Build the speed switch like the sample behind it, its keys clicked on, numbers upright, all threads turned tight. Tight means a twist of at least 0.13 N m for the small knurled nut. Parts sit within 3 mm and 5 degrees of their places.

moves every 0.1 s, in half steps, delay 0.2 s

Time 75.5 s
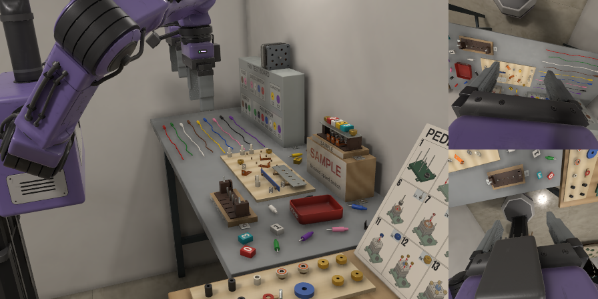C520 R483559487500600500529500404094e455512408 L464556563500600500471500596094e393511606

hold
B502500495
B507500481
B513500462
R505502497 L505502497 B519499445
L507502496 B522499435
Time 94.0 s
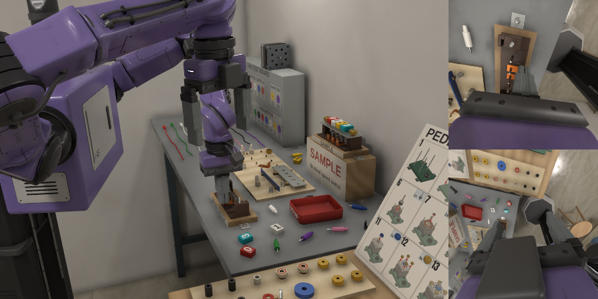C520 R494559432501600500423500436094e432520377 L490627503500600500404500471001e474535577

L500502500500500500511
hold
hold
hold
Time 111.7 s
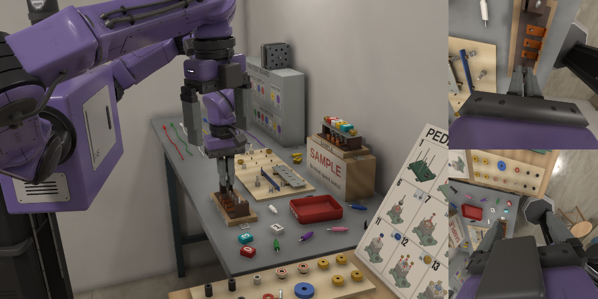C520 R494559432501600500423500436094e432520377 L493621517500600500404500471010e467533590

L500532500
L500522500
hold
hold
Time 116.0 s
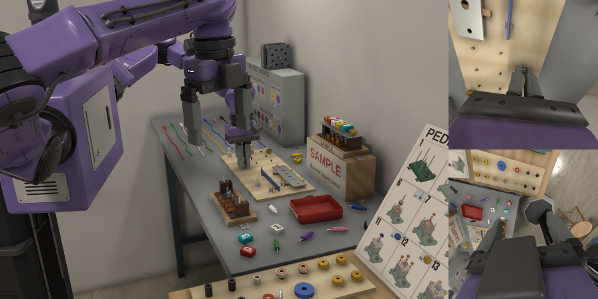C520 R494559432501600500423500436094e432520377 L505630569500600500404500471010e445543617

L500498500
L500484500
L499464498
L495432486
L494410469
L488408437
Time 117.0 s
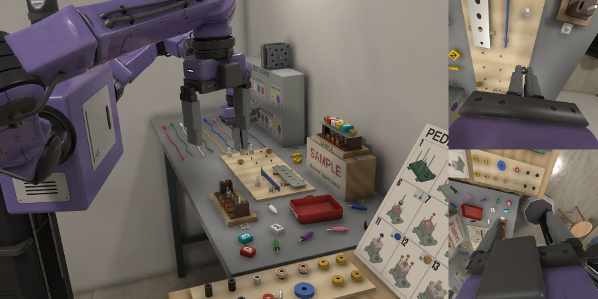C520 R493559432501600500423500436094e432520377 L503612557500600500404500471010e444536615

L474498368
L474504368
L474508368
L475522377
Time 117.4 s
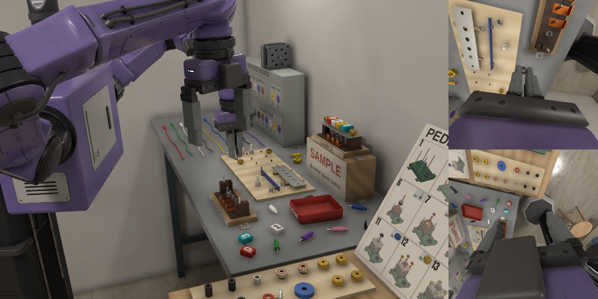C520 R494559432501600500423500436094e432520377 L499610538500600501404500471010e455530604

L480534391
L487544428
L494544463
L498532491
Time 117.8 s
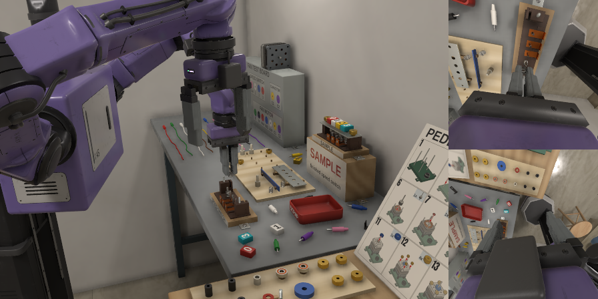C520 R494559432501600500423500436094e432520377 L495613516500600501404500471010e466529589

hold
hold
hold
hold
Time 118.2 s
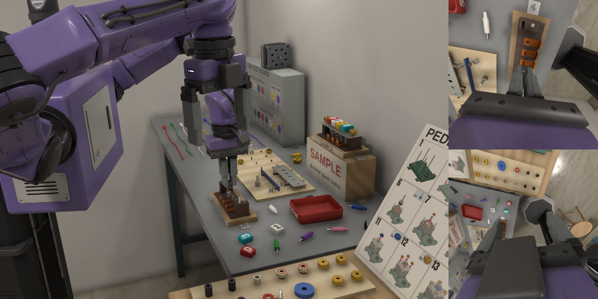C520 R494559432501600500423500436094e432520377 L494619512500600500404500471010e469532585

hold
hold
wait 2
L502504501
L502510501
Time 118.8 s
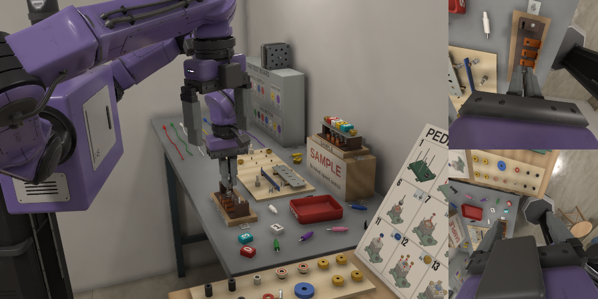C520 R494559432501600500423500436094e432520377 L494619512500600500404500471010e469532585

L502514501
L500516500
L500522500
L500528500
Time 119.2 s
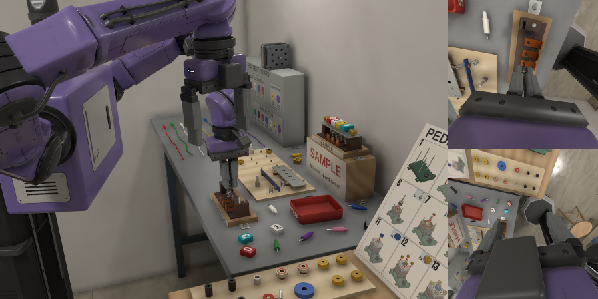C520 R494559432501600500423500436094e432520377 L495620512500600500404500471010e470532585

L500534500
L500534500
L500524500
hold
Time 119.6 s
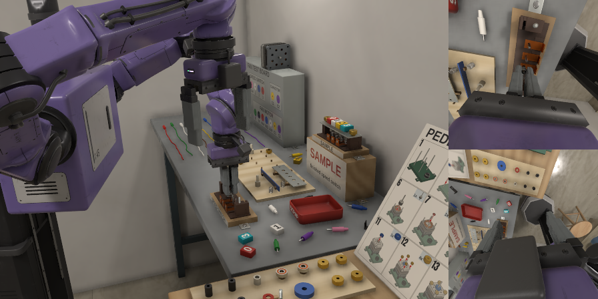C520 R494559432501600500423500436094e432520377 L495625512500600500404500471010e471534584

hold
L498502499500500500510
L498502499500500500509
hold
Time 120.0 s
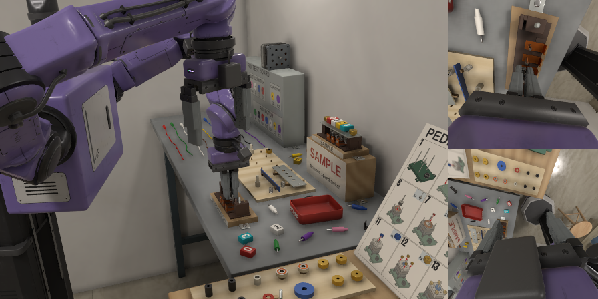C520 R493559432501600500423500436094e432520377 L495627512500600500404500471010e472536584

L500500500
L500492500
L500460500
L502424501500502500500
L514416508500514500500
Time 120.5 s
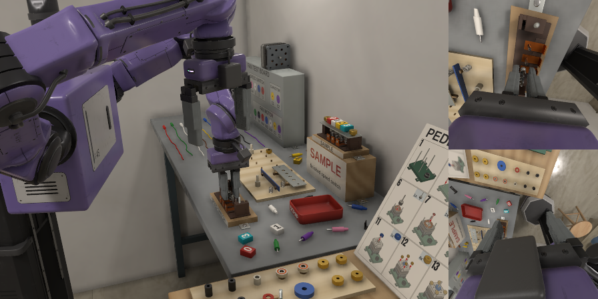C520 R494559432501600500423500436094e432520377 L495628511500600500404500471019e472536584

L525434513500530500500
L536462518500542500500
L542480520499546502500
L544490522500546500500
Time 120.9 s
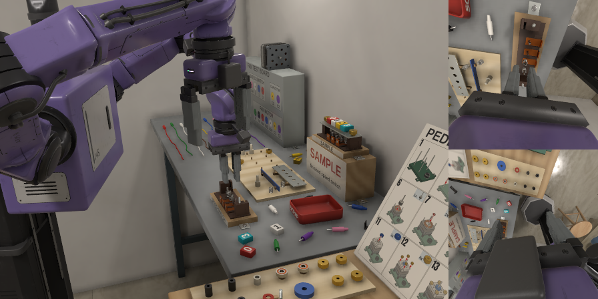C520 R493559432501600500423500436094e432520377 L496615512501600500402501478019e468530586

L542494522502546501500
L540498521502548501500
L540498519500548500500
L542502520500548500500
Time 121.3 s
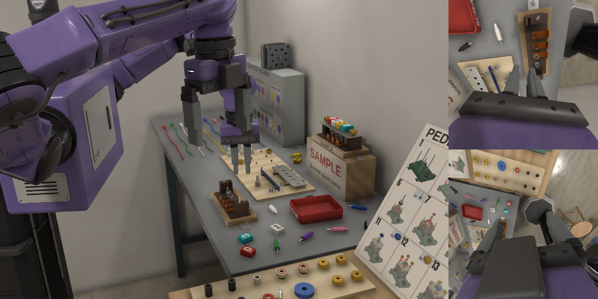C520 R494559432501600500423500436094e432520377 L503613516500600499400500502019e468530587

L542504520501548498500
L542508522501548498500
L542510522500546500500
L542518522500546500500
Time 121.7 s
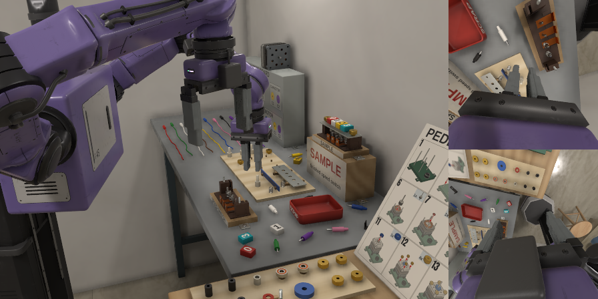C520 R494559432501600500423500436094e432520377 L511613520500600500406500534019e468531587

L540526519500544500500
L531540515501538498500
L524546511501526498500
L513538506500514500500
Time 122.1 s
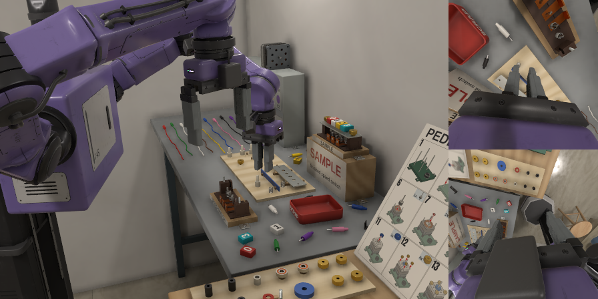C520 R494559432501600500423500436094e432520377 L518615523500600500419500559019e470534587

L505520504500506500500
hold
hold
hold
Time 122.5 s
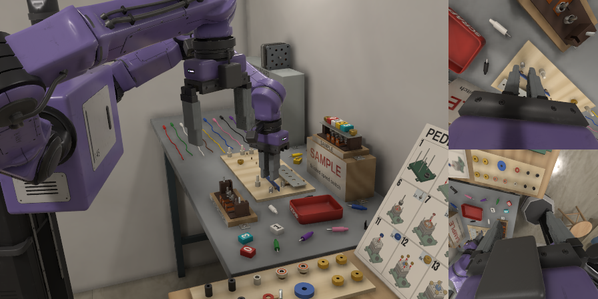C520 R494559432501600500423500436094e432520377 L521622525500600500427500568019e472537586

hold
hold
L501518498500500500503
L499534496
L499546496
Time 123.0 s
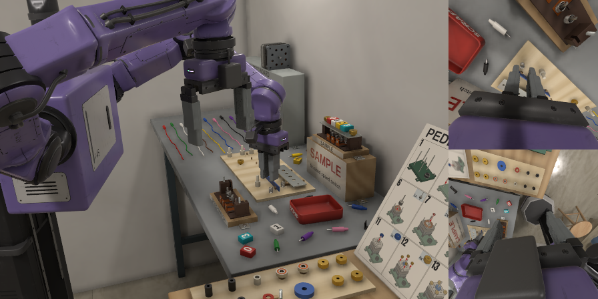C520 R494559432501600500423500436094e432520377 L521622525500600500427500568019e472537586

L501542496
L501528498
hold
hold
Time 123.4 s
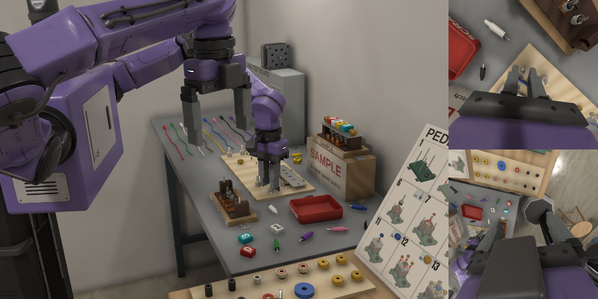C520 R494559432501600500423500436094e432520377 L521628524500600500427500568022e473540585

hold
hold
L502500501500500500484
hold
hold
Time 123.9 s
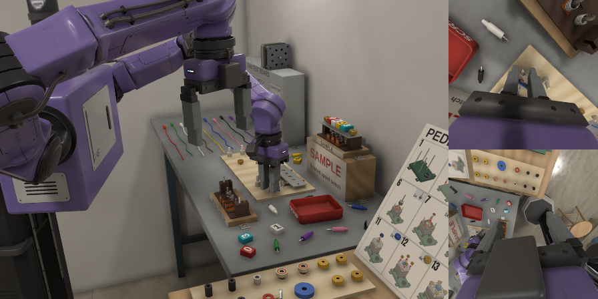C520 R494559432501600500423500436094e432520377 L521630524500600500427500569022e474541584

hold
hold
hold
L500494500
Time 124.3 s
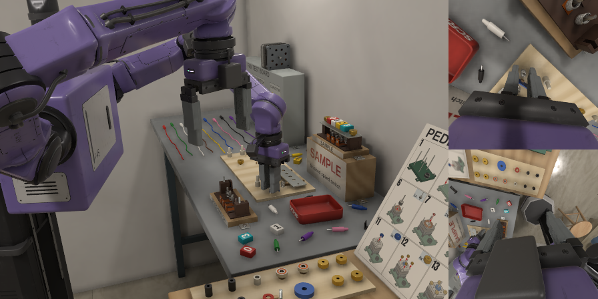C520 R494559432501600500423500436094e432520377 L521630524500600500427500569010e474541584

L499464502
L498430499500498500500
L489410493500488500500
L478410484500476500500
